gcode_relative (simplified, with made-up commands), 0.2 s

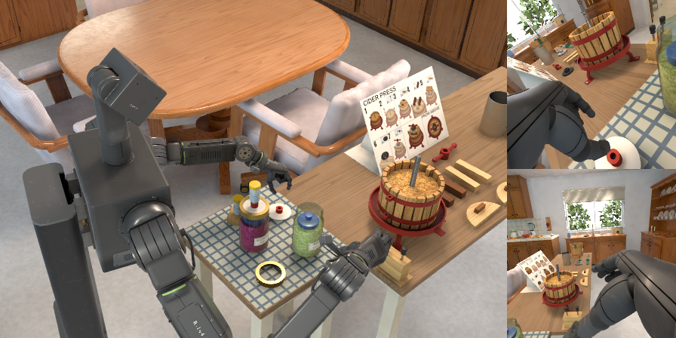R 523 -276 435, 24 75 -62, 96 -7 29, 81, tips 13 -10 103, 18 89 104, 3 90 105, -11 90 102, -24 88 86. L 603 283 118, 10 -26 -96, -99 7 -12, 23, tips 13 -15 104, 13 -64 106, 5 -37 62, -9 -34 55, -18 -33 50. Base. Camera -104 -1075 1441, 32 71 -63, 92 -40 1

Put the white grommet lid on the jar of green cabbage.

T2 G91 G1 X0.1 Y5.4 Z-26.5 A-2.0 B0.2 C3.5 S22.5
